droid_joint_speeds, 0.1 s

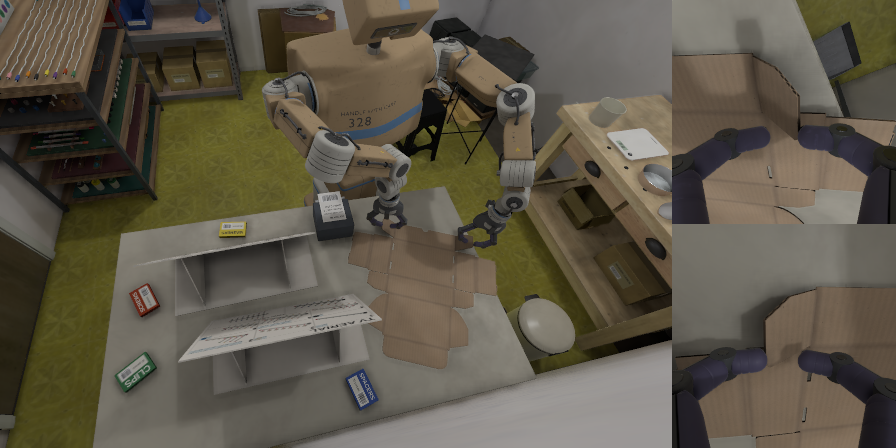R joints 106 4 -117 106 -57 1 140, 350 -63 40, 9 10 -99, 62 77 14, 22, tips 0 -21 130, 0 18 131. L joints 99 7 -125 54 -54 32 17, 522 151 45, 3 -22 -98, 63 76 -15, 20, tips 0 18 129, 0 -18 131. Torso joints 508. Base. Camera 757 -509 973, -44 27 -85, 44 90 6

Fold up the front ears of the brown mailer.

[0.02, 0.15, 0.06, 0.13, 0.12, -0.21, -0.03, 0.89, 0.000, 0.000, 0.000, 0.000, 0.000, 0.000, 0.01, -0.06, 0.01, -0.18, -0.05, 0.37, -0.05, 0.90, 0.000, 0.000, 0.000, 0.000, 0.000, 0.000, -0.001, 0.000, 0.000, 0.00]
